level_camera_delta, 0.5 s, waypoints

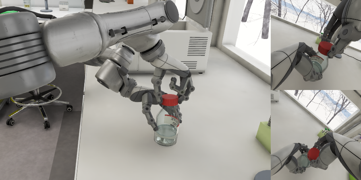R 114 334 646, 1 100 0, 98 -1 18, 40, tips 14 21 134, 27 78 136, 7 77 134, -11 47 61. L 113 420 650, 38 56 -73, -89 0 -46, 60, tips 12 -13 134, 25 -89 136, 7 -89 135, -11 -86 131. Camera 487, 2 44 90, 100 -5 0

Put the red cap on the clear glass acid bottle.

R500503499500500501485t504533490i497484496m500486495r500499501 L500500500500500500485t503467494i499518498m500511498r500504500
